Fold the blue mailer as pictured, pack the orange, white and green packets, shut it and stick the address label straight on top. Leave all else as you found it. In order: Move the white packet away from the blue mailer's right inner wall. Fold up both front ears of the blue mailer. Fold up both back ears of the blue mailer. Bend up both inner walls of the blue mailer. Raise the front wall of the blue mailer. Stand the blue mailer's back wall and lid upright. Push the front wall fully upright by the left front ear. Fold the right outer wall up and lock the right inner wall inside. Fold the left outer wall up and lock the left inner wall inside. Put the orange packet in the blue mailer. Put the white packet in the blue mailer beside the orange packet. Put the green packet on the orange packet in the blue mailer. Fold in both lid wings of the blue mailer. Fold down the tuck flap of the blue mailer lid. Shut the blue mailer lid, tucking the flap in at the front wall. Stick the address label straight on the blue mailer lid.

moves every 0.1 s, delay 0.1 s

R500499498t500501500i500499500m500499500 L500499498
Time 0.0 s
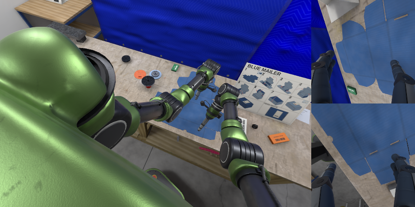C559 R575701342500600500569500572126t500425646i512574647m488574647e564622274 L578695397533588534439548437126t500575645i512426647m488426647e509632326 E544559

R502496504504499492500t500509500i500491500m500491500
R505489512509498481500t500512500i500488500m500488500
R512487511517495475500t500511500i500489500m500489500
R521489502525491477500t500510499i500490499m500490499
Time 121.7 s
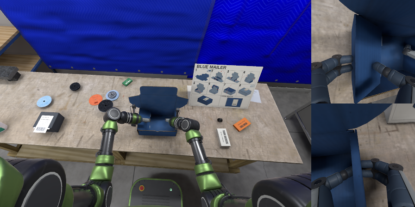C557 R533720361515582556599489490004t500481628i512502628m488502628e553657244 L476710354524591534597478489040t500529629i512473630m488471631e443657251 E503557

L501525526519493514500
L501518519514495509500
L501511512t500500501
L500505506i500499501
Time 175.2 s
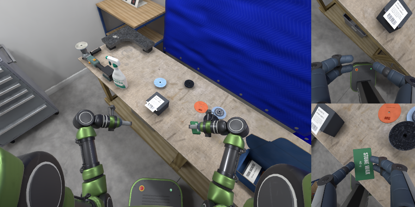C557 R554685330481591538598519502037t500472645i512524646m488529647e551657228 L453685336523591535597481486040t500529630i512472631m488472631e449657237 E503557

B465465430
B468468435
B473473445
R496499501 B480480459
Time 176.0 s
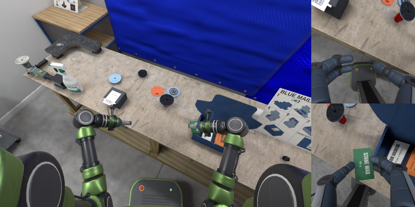C557 R553685332481590538598520503037t500472645i512524646m488529647e547657234 L451685338522591535597481487040t500529630i512472631m488472631e444657241 E503557

B501468454
B500458441
B499451432
B498449428
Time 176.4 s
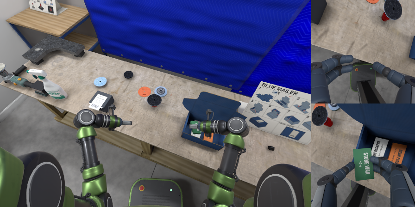C557 R555685330481591538598519502037t500472645i512524646m488529647e553657231 L453685337523591535597481486040t500529630i512472631m488472631e451657239 E503557

B499451429
B499456436
B499464446
B499474460
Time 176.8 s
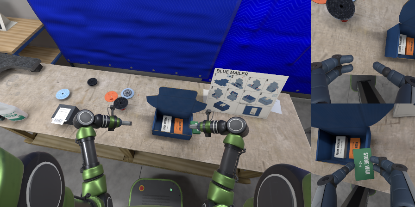C557 R552686331481591538598520503037t500472645i512524646m488529647e546657232 L450685337522591535597481487040t500529630i512472631m488472631e443657239 E503557

B500485477
hold
hold
hold
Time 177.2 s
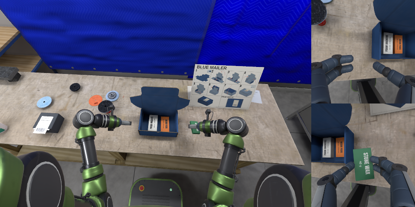C557 R552685331481591538598520503037t500472645i512524646m488529647e546657233 L450685337522591535597481487040t500529630i512472631m488472631e443657240 E503557

hold
hold
hold
hold
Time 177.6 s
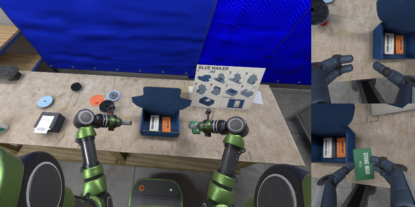C557 R554685331481591538598519502037t500472645i512524646m488529647e549657233 L452685337523591535597481486040t500529630i512472631m488472631e446657239 E503557

hold
hold
hold
R480502507499501497500
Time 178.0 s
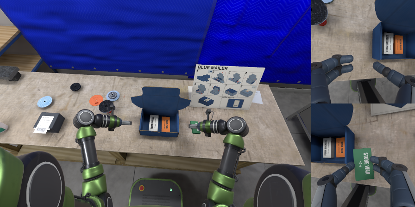C557 R553685331481591538598520502037t500472645i512524646m488529647e548657233 L451685337523591535597481486040t500529630i512472631m488472631e445657239 E503557

R461506516499503494500
R444509523498504491500
R437510525498505490500
R435509526498505489500t500508499i500494498m500490498
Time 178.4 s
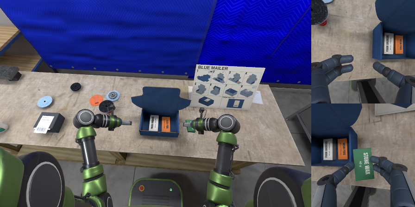C557 R545687335486592537599515500037t500472645i512524646m488529647e550657233 L451685337523591535597481486040t500529630i512472631m488472631e445657239 E503557

R434509527499505489500t500509498i500493498m500489498
R433509528499505489500
R436509526499504490500t500510498
R452506519
